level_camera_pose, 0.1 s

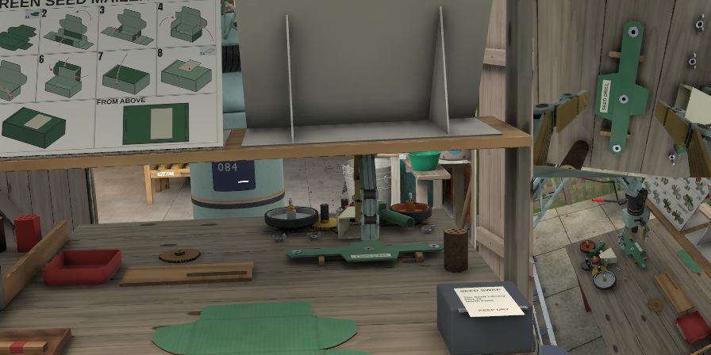R 182 437 1568, 0 100 0, 3 0 100, 136. Camera 1363, -1 21 98, 100 5 0
R546609642500600500503500600136

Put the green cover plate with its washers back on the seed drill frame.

R546615642500600500502500600136
